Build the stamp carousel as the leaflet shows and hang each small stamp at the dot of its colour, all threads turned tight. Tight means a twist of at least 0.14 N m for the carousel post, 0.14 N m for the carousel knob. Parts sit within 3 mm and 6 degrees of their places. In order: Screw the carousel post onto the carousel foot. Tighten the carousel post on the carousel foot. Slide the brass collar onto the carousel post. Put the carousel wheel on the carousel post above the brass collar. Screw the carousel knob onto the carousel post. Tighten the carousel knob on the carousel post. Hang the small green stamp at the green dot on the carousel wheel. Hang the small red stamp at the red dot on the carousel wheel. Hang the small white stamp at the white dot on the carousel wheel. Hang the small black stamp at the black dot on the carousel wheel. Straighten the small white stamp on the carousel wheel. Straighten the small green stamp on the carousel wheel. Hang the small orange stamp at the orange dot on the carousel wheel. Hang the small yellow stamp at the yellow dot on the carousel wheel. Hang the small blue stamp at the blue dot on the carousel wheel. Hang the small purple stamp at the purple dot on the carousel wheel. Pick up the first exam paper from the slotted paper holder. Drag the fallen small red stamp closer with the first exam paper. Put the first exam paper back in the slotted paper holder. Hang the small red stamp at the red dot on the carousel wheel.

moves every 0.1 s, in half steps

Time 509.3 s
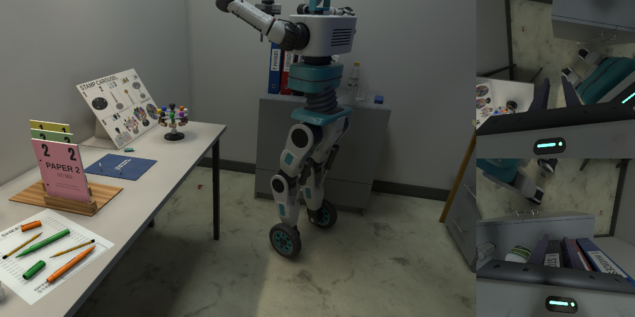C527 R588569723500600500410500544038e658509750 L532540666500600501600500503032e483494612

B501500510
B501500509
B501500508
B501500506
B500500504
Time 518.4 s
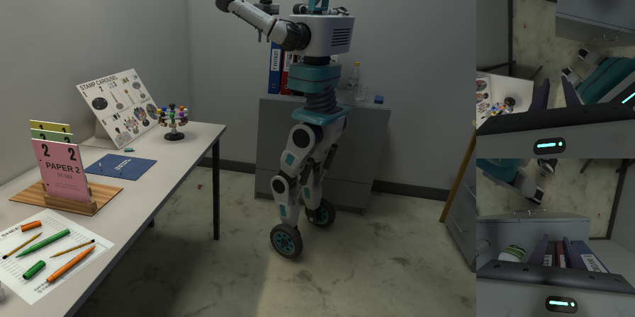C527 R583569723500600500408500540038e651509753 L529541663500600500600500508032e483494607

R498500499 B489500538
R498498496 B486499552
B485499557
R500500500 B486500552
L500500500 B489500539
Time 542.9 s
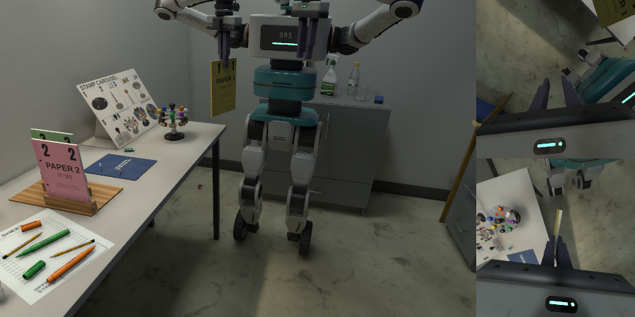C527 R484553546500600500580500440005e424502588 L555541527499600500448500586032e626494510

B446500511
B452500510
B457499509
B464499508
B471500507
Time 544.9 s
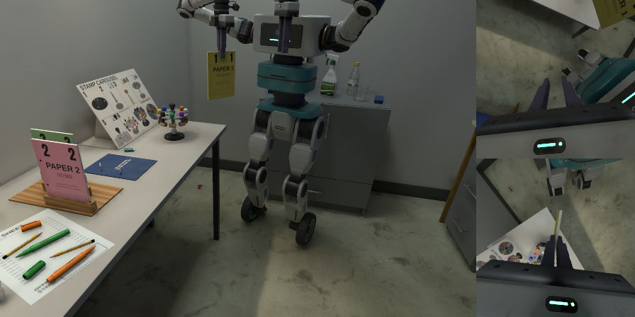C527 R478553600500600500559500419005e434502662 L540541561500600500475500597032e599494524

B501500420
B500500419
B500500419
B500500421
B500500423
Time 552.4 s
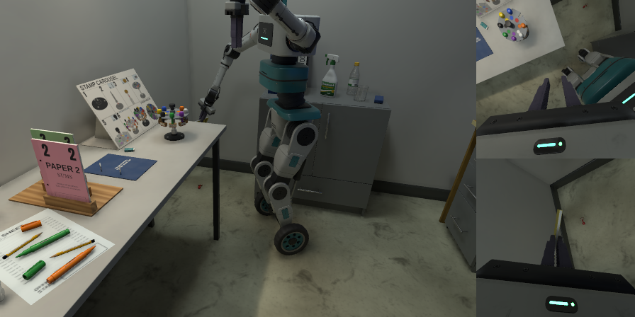C527 R431689766463588531568548444005e488562745 L494541596500600500547500588032e516495527

R498524500e500524502 L500524500e500526500
R500530500e502532502 L500530500e500532500
R500538500e502538500 L500538500e500538500
R500546500e499546496 L500546500e500544498
R500552500e499552494 L500554500e500548498
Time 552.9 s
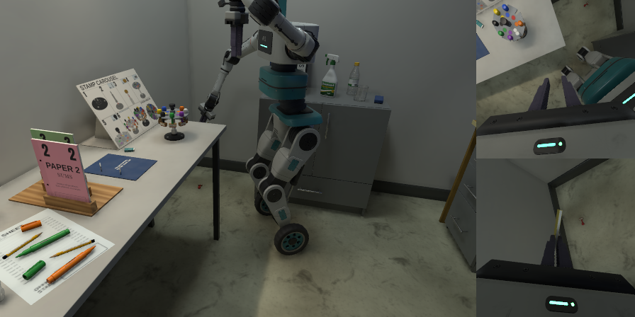C527 R431698766463588531568548444005e488572745 L494550596500600500547500588032e516504527

R500548500e501550496 L500550500e500546498
R500542500e502542500 L500542500e500542498
R498538500e500538502 L502540500e500540500
R498538500e500540502 L502540500e502542500
R500540500e500540502 L500542500e500542500
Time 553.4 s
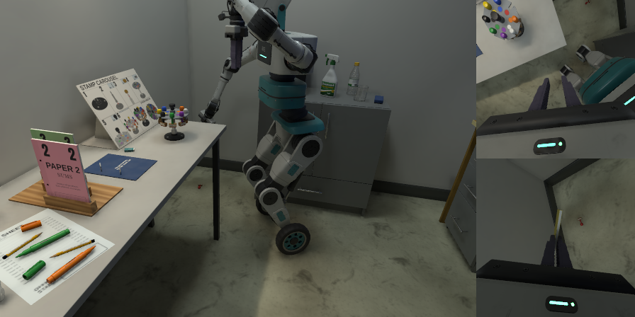C527 R431711766463588531568548444005e488584744 L494563596500600500547500588032e516516527

R500542500e500542500 L500542500e500542500
R500540500e500540502 L500540500e500542500
R500540502e500540502 L500540500e500542500
R498542500e500542500 L500544500e500542500
R498544498e502544500 L500546500e500544500
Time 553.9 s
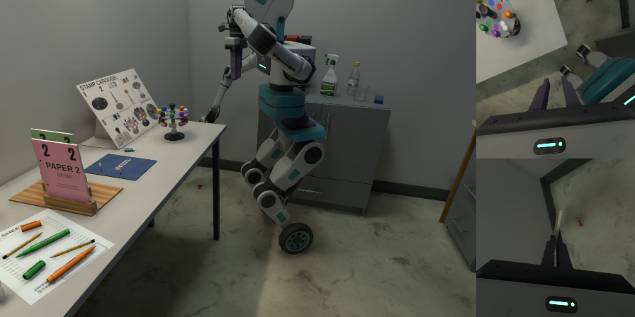C527 R431724766463588531568548444005e488596744 L494575596500600500547500588032e516528527

R500540500e502542502 L500542498e500542500
R500536502e501536504 L500538498e500540500
R500538500e500540502 L500540500e500540500
R500542500e500542500 L500542500e500542500
R500544500e500544500 L500544500e500542500
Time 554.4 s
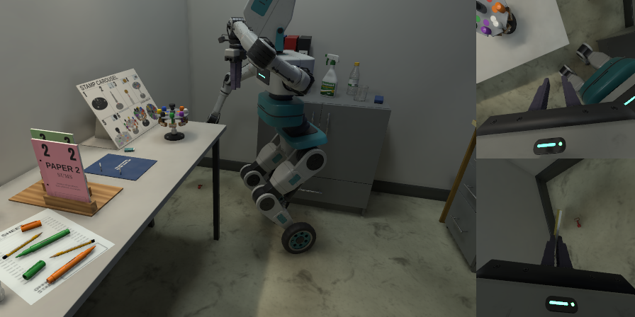C527 R431735766463588531568548444005e488608744 L494587596500600500547500588032e516539527

R498542500e500542502 L500542500e500544500
R500542500e500544500 L500544500e500544500
R500540500e500540502 L500542500e500542500
R500542500e500542502 L500542500e500542500
R500542500e502544502 L502542500e500544500
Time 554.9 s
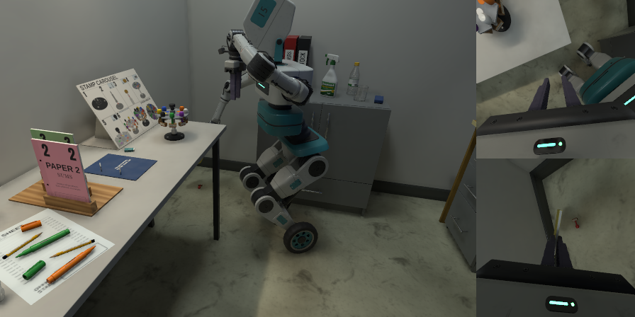C527 R431747766463588531568548444005e488620744 L494599596500600500547500588032e516551527

R500542500e502542500 L502542500e498544500
R500540500e500540500 L500540500e500540500
R500538500e500540502 L500540500e500540500
R500536500e501536504 L500538500e500538500
R500530500e501530508 L500530500e500536502
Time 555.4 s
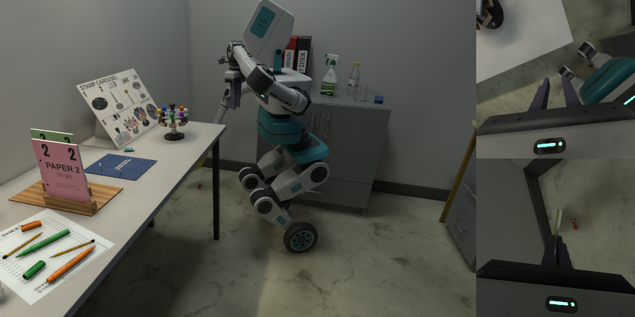C527 R432758766463588531568548444005e488631744 L494610596500600500547500588032e516563527

R498520500e501522508 L500522500e500528502
R500512500e501512504 L500512500e500516502
R500504500
L500502500
hold
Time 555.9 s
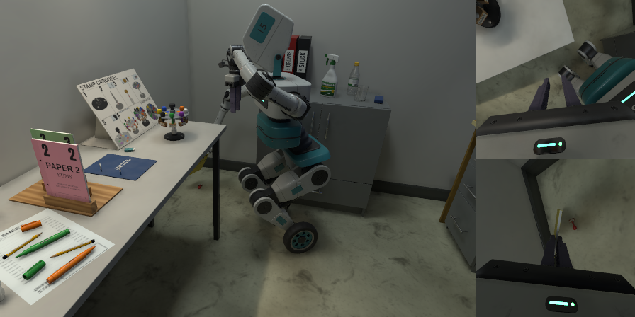C527 R431761766463588531568548444005e488634745 L494613596500600500547500588032e516566527

hold
hold
R500502500 L500502500
R500510500e502512500 L500512500e500510500
R500526500e502526502 L500528500e500526500
R500542500e500542500 L500542498e500540500
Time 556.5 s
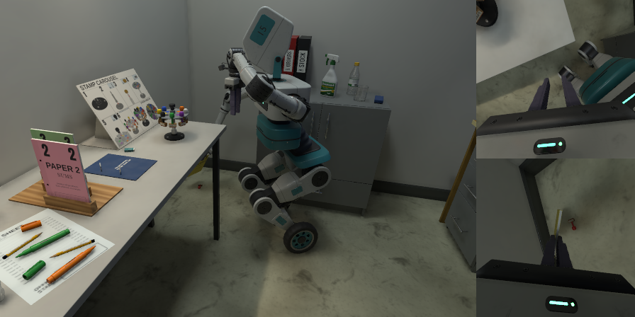C527 R431765766463588531568548444005e488637745 L494617596500600500547500588032e516569527

R500550500e499550496 L500550500e500548498
R500552500e499552494 L500554500e498548498
R500548500e499548496 L500548500e500544498
R500540500e500542500 L500542500e500542500
R498538502e500540502 L500538500e500540500
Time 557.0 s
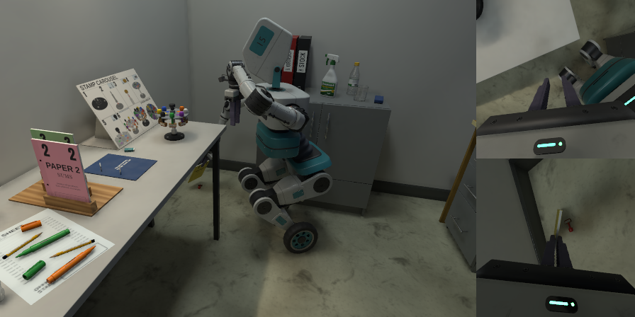C527 R432778766463588531568548444005e488650744 L494630596500600500547500588032e516582527

R498532500e501534508 L500532500e500538502
R500518498e501518510 L500518500e502526502
hold
hold
hold
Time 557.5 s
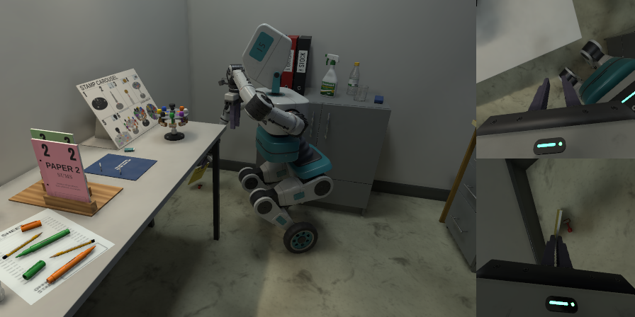C527 R431782766463588531568548444005e488654745 L494634596500600500547500588032e516587527

hold
R500502500
R500510500
R500520500
R500524500498500500500
R500522500498500498500
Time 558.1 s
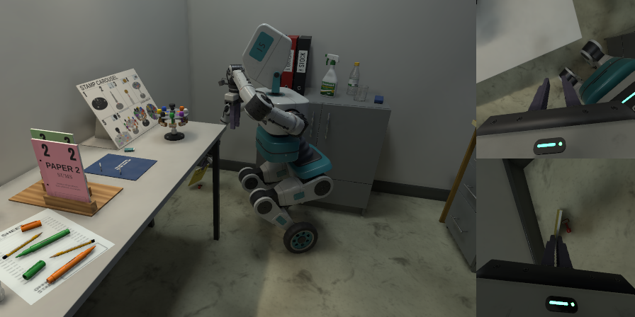C527 R431785766463588530568548444005e488658743 L494634596500600500547500588032e516587527

R500520500
R498516502500500498500e502520486
R498512500
R500506500
R503502494498500500500
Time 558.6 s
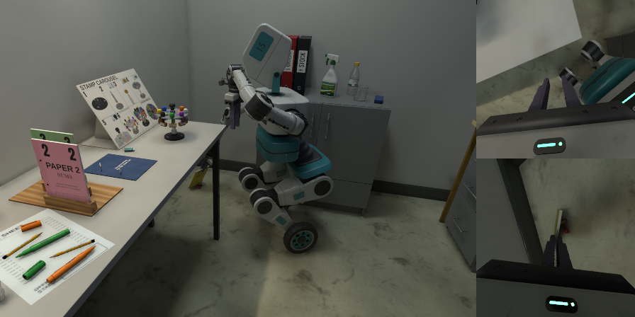C527 R432790766464589529569546444005e488662739 L494634596500600500547500588032e516587527

R509500491
R514498484500500498500
R521498479499502496500
R525496474498502498500
R528496472496502499500
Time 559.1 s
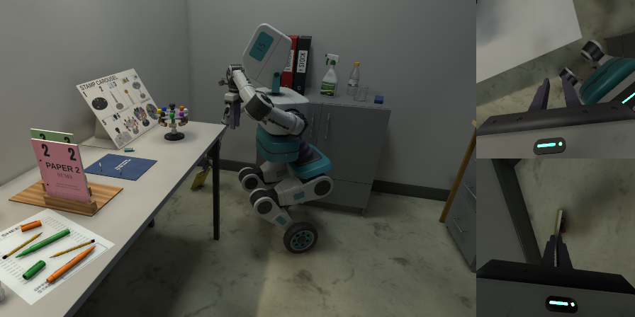C527 R436789761466590528569544442005e489660743 L494634596500600500547500588032e516587527

R530498470495502497500
R530498470
R528496470497500496500
R530496471497502496500
R530498470497502496500
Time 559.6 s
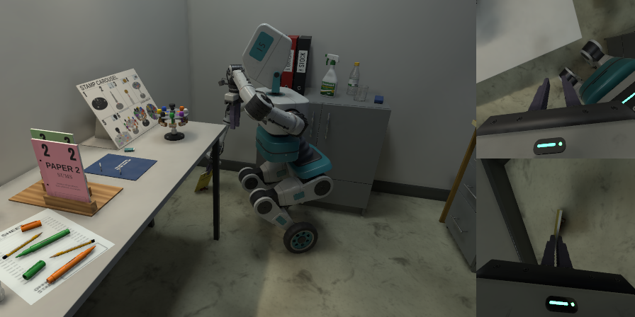C527 R444788753469592526569540440005e492657746 L494634596500600500547500588032e516587527

R530498470497502496500
R528498470
R528498470495502497500e499494504
R528498470
R526496472497502496500
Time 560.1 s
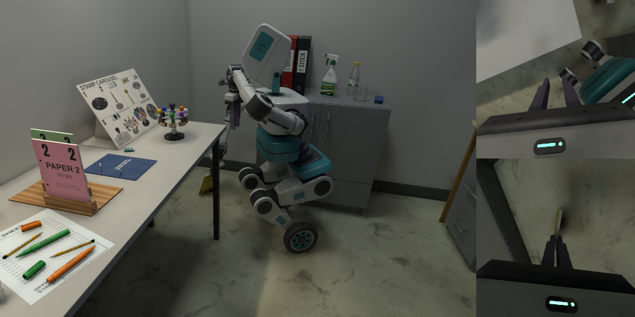C527 R451788745472593524569537438005e492656748 L494634596500600500547500588032e516587527

R525498478
R516498484498500498500
R509500491
hold
hold
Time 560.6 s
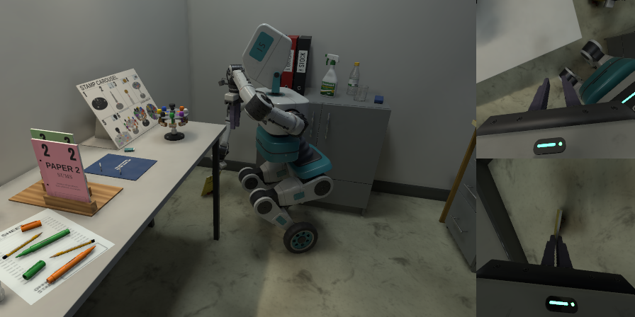C527 R456787741474594523569535437005e493655749 L494634596500600500547500588032e516587527

hold
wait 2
R505498493
R510496488500502498500
R518496481
R521498479498502498500
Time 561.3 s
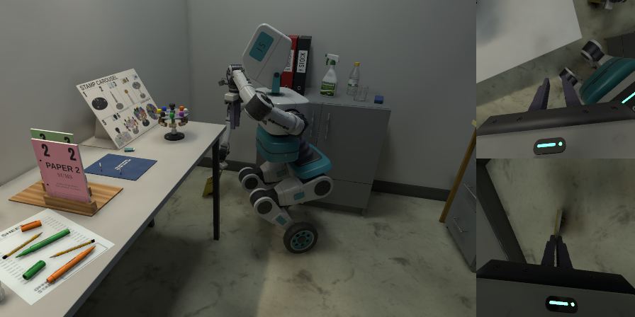C527 R458787738475594523569534436005e493655749 L494634596500600500547500588032e516587527

R528498472497502496500
R530498471497502496500
R532498467497502496500
R532498469495502497500
R532498467e498500498
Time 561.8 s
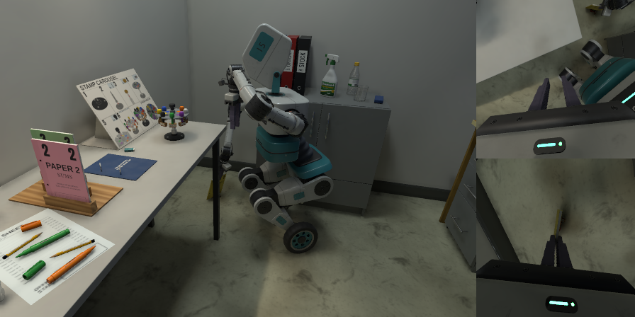C527 R467787730479596520569529434005e494656749 L494634596500600500547500588032e516587527

R532496469497502496500
R530496468497502496500
R532498469497502496500
R532500467495502497500
R530498468495502497500
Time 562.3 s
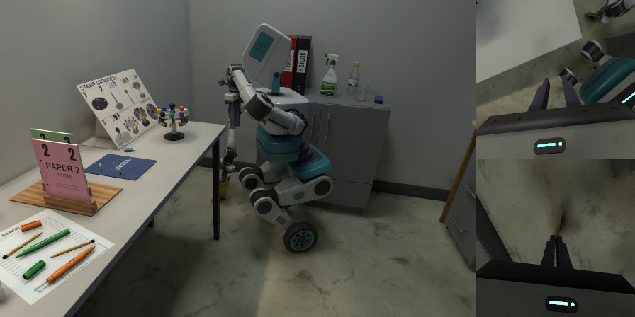C527 R475786721482597518568525432005e494657749 L494634596500600500547500588032e516587527

R532498467
R532498469497502496500
R532498469
R532498469495502497500
R532498467495502497500
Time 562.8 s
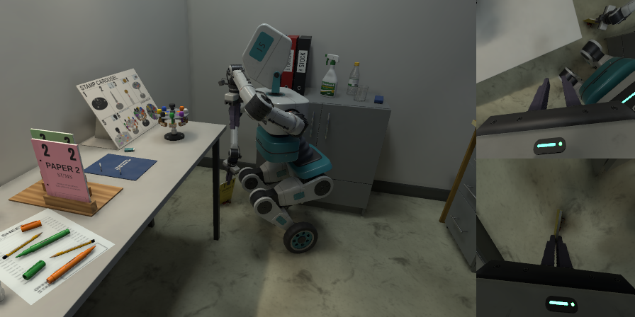C527 R484786713485598516568522430005e495660748 L494634596500600500547500588032e516587527

R530498470497502496500
R532498469497502496500
R532498471e497510490
R525498474498500498500
R516498482498500498500
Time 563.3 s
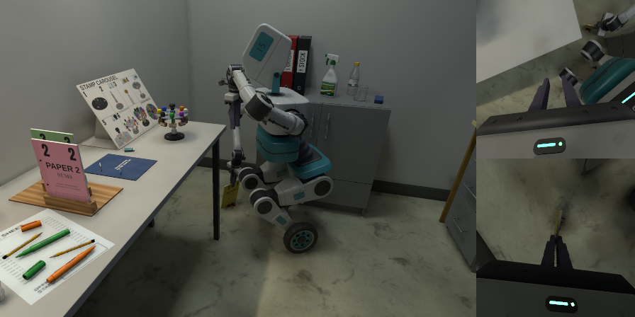C527 R492785704487598513568518429005e495662745 L494634596500600500547500588032e516587527

R511500492
R504500497
hold
hold
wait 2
R500492500e500492500 L500494500e500494500
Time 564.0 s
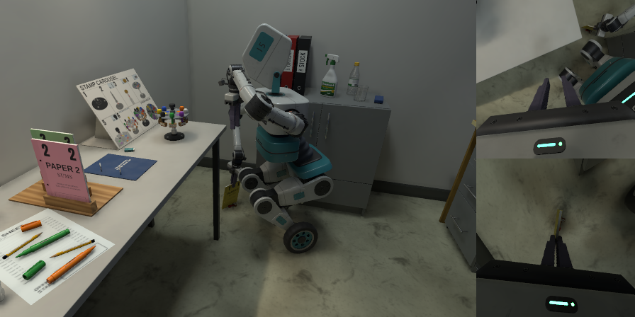C527 R493785704488598513568518429005e495663745 L494634596500600500547500588032e516587527

R500484500e500484500 L500486500e500486500
R500478500e500478500 L502480500e500480500
R500474500e500472500 L500476500e500474500
R500468500e500466500 L500468500e500466500
R500462500e500460500 L500460500e500460500
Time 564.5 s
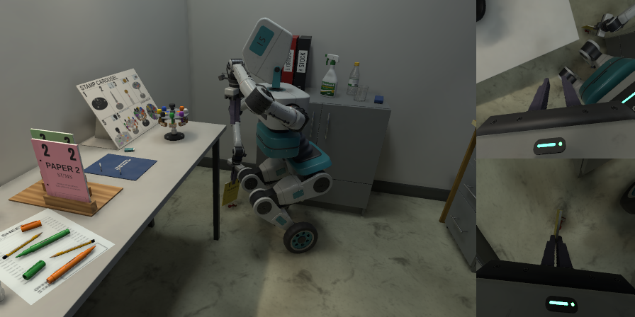C527 R493778704488598513568518429005e495656745 L494626596500600500547500588032e516581527

R500454500e500456502 L500454500e500456500
R500448500e501452506 L500450500e500454502
R500450500e501452506 L500450500e500456502
R500454500e500456502 L500454500e500458502
R500458500e500458500 L500458500e500458500
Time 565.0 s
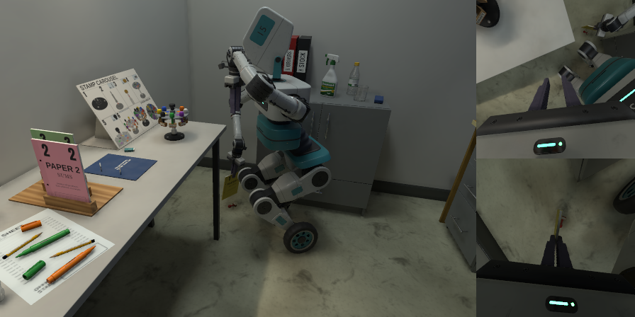C527 R493764704488598513568518429005e495644746 L494613596500600500547500588032e516569527

R500456500e500456500 L500458500e500458500
R500456500e500456500 L500458500e500458500
R500456500e500456500 L502458500e500458500
R500458500e500456500 L502458500e500456500
R500456500e500456500 L500456500e500456500
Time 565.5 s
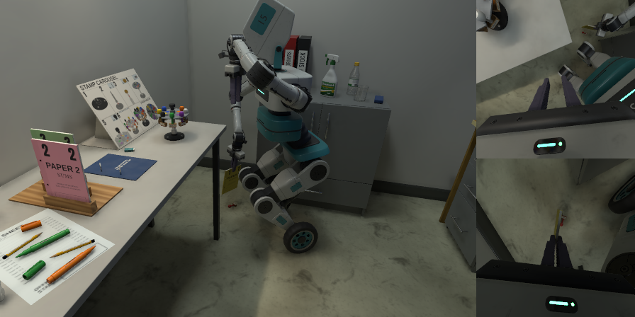C527 R493752704488598513568518429005e495632746 L494601596500600500547500588032e516557527

R500458500e500458500 L500458500e500458500
R500458500e500458500 L500458500e500458500
R500458500e500458500 L500460500e500458500
R500456498e500458500 L500458500e500456500
R500458500e500458500 L500458500e500458500
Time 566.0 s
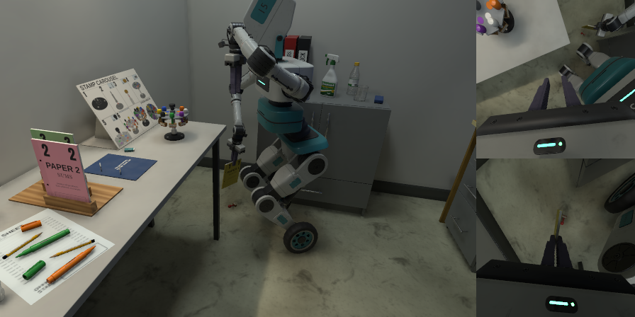C527 R492741704488598513568518429005e495620746 L494589596500600500547500588032e516545527

R502456500e500456502 L500456500e500458500
R500458500e500458500 L500458500e500458500
R500460500e500458498 L500460500e500458500
R500458500e500458500 L500460500e500458500
R500458500e500458500 L500460500e500458500
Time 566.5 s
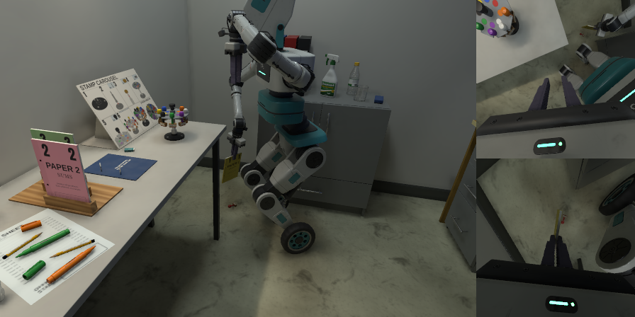C527 R493730704488598513568518429005e495609746 L494579596500600500547500588032e516533527

R500456500e500456500 L500458500e500458500
R500456500e500456500 L500456500e500456500
R500456500e500456502 L500456500e500456500
R500456500e500456502 L500456500e500458500
R500456500e500456500 L500458500e500458500
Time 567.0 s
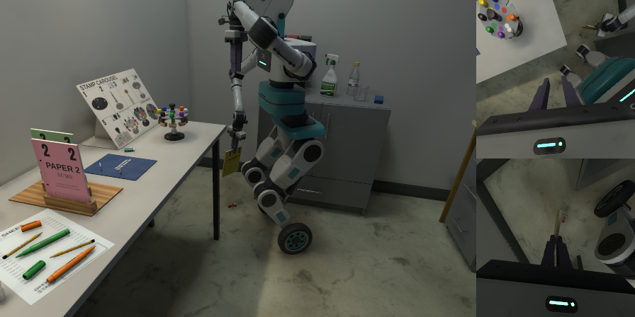C527 R493719704488598513568518429005e495597746 L494567596500600500547500588032e516522527

R500456500e498456500 L500456500e500456500
R500458500e500458500 L500458500e500458500
R500458498e500458502 L500458500e500458500
R500458500e500458502 L500458500e500458500
R500458500e500458500 L500460500e500458500
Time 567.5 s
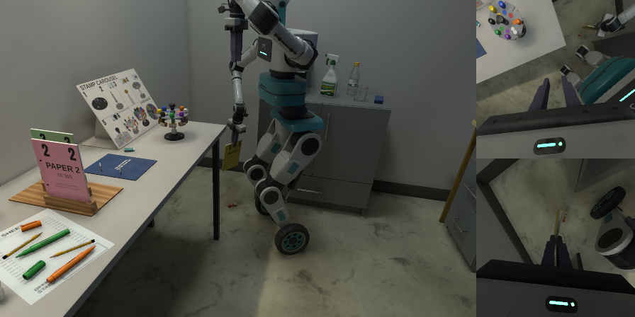C527 R493706704488598513568518429005e495585746 L494554596500600500547500588032e516510527

R500456500e500456500 L500458500e500458500
R500456500e500456500 L500458500e500458500
R500458500e500458500 L500458500e500458500
R500462500e500460498 L500462500e500460500
R500468500e499464496 L500468500e500462498
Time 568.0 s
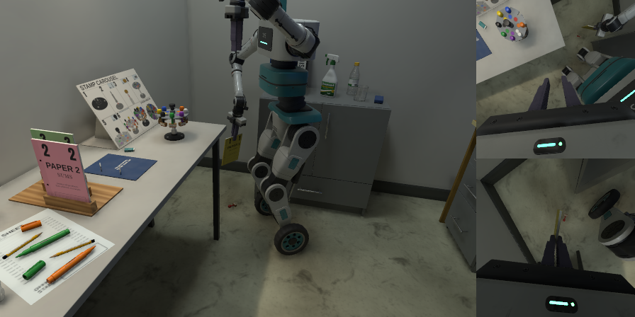C527 R493695704488598513568518429005e495574746 L494543596500600500547500588032e516498527

R500476500e499470496 L500476500e500470498
R500482500e500480498 L500482500e500480498
R500488500e500488500 L500490500e500490500
hold
L500498498
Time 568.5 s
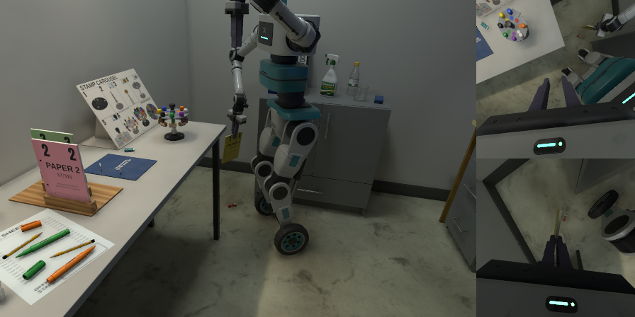C527 R493692704488598513568518429005e495569745 L494540596500600500547500588032e516494527

hold
L500498500
hold
R498492500500502500500
R487472496498504500500
R476450489498506500500
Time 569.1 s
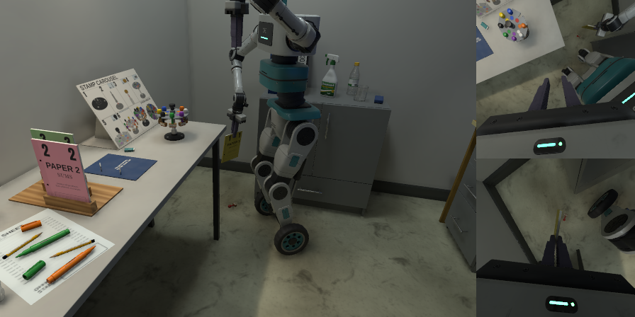C527 R492690704488598513567517428005e495568746 L494540596500600500547500588032e516494527

R463428483498508500500
R457414480498512500500
R453406478496512503500
R453406478496512503500e488452514
R453406478498512500500e488456512
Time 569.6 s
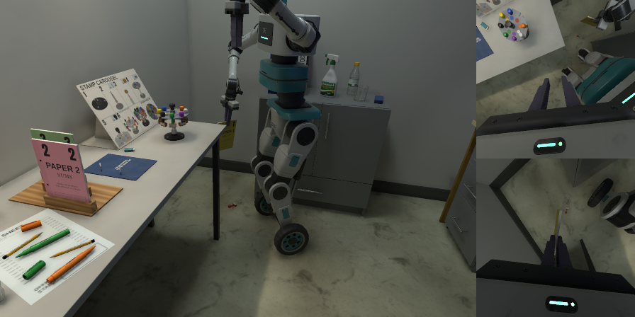C527 R480666698489599511559516421005e493556752 L494540596500600500547500588032e516493527

R455406478498512500500e491462509
R458404478496512501500
R460402475496512503500
R466402474498514502500
R470400476498514500500
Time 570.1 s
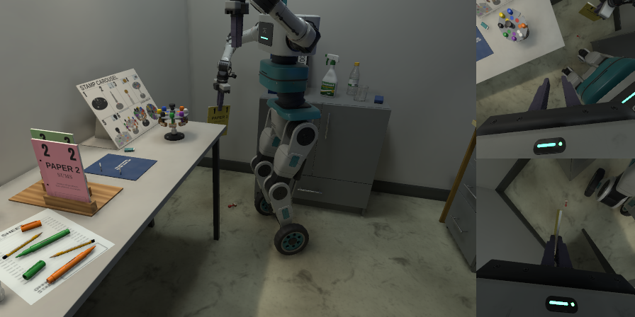C527 R469640692489599510549514414005e491546754 L494540596500600500547500588032e516494527

R478400475496516501500
R484398474496518501500
R492398473496520499500e483470492
R498398470495522497500e478468489
R504398469495522497500e475470483
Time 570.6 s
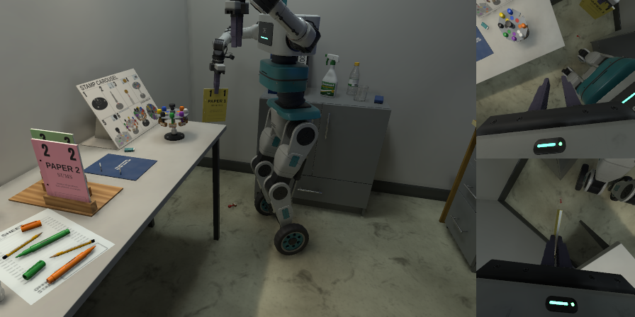C527 R466611684492599507533510406005e487538753 L494540596500600500547500588032e516493527

R508398471495522497500e478472487
R514398472496522499500e475470479
R516398471496522499500e472466476
R516398469495522497500e470462474
R516398469495522497500
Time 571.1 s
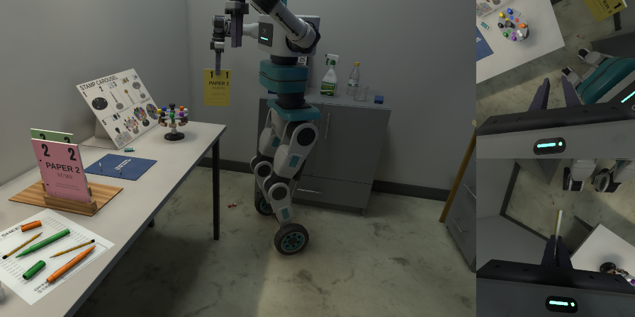C527 R469586677495600505514505401005e480529747 L494540596500600500547500588032e516494527

R518400469495522497500
R518402469495522497500e482436472
R514406472495520497500e495420480
R513416476496518499500e499432482
R510440482496512499500e502454488
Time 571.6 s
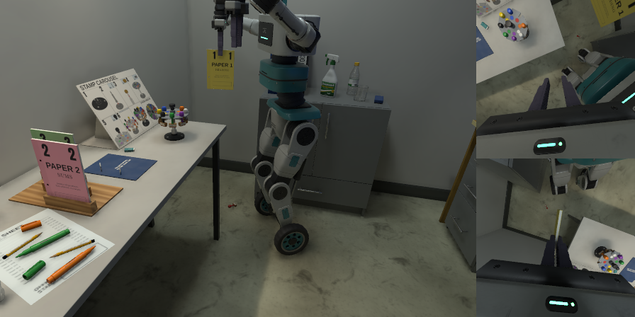C527 R473557669499600501493501400005e476512740 L494540596500600500547500588032e516494527

R507464489498508498500e505466495
R501484496e506478497
R500494498
hold
hold
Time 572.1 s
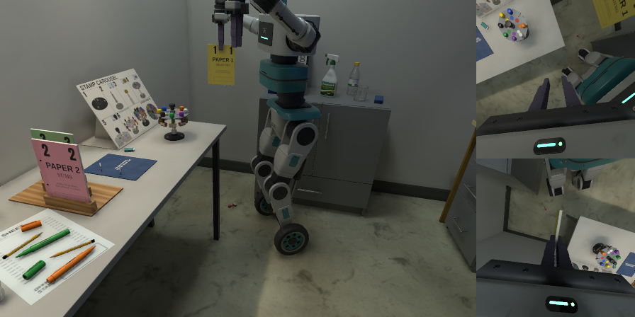C527 R474552667500600500489500401005e477507739 L494540596500600500547500588032e516494527

B500500501
B500500505
B500500513
B500500523
B501500532
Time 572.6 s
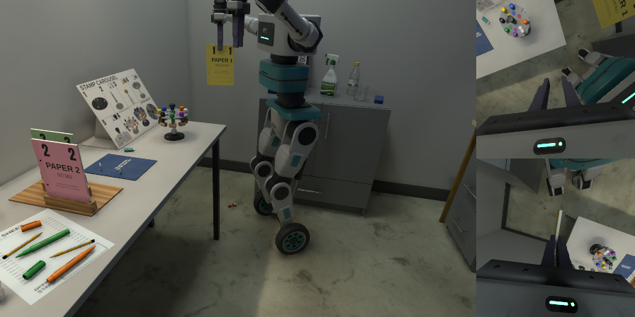C527 R473552664500600500493500400005e473507736 L496540594500600500544500590032e520493525

L502500498 B501500541
B501500548
R500498498 B500500555
B500500562
B501500568
